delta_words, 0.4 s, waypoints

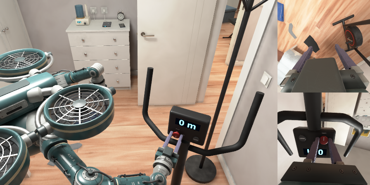R 154 645 575, 43 0 90, -90 -5 43, 31. L -202 703 830, 0 100 0, 74 0 -67, 80. Camera 1801, 0 59 81, 100 0 0

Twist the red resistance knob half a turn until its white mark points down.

R near 1 tipleft 1 open 13 L right 0
